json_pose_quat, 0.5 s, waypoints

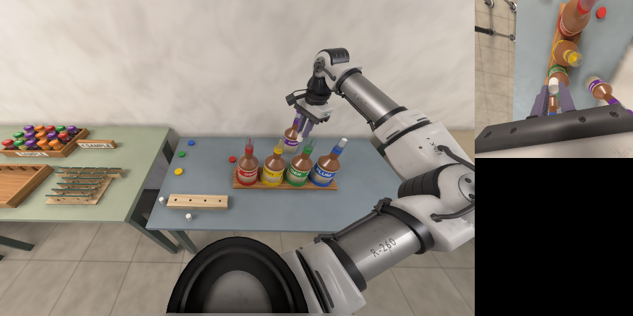R 706 -237 1099, 0 1 -100, 91 42 0, 20. Base. Head 0 48. Camera 249 0 1463, 67 0 -74, 0 -100 0
{"arm": {"position": [0.706, -0.237, 1.099], "rotation": [0.005, -0.539, -0.843, -0.005], "gripper": 0.020}, "base": [0.000, 0.000, 0.000], "head": [0.001, 0.837]}

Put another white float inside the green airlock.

{"arm": {"position": [0.746, -0.311, 1.085], "rotation": [0.002, -0.540, -0.841, -0.002], "gripper": 0.017}, "base": [0.001, 0.000, 0.000], "head": [-0.009, 0.820]}
